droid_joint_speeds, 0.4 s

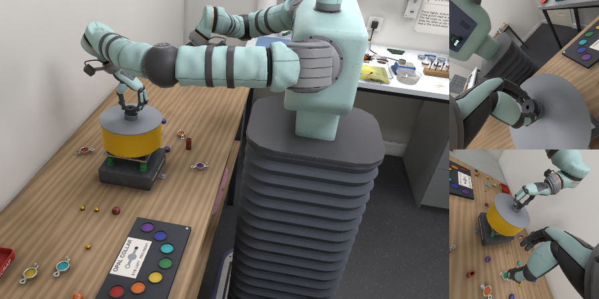R joints 47 46 -43 131 77 -102 74, 393 -85 252, 0 0 -100, 83 56 0, 49, tips 13 8 105, 20 70 106, 5 71 105. L joints 84 27 -75 54 158 -129 -83, 496 94 230, 11 0 -99, 99 11 11, 22, tips 13 -21 104, 20 -56 105, 5 -55 105. Torso joints 344. Base. Camera 99 1081 822, 10 -82 -57, -98 -17 7

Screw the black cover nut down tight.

[0.00, 0.00, 0.00, 0.00, 0.00, 0.01, -0.01, 0.38, 0.000, 0.000, 0.000, 0.000, 0.000, 0.000, 0.000, 0.000, 0.000, 0.13, -0.11, -0.21, 0.32, -0.29, -0.55, -1.43, 0.91, 0.000, 0.000, 0.000, 0.000, 0.000, 0.000, 0.000, 0.000, 0.000, 0.000, 0.000, 0.000, 0.000]
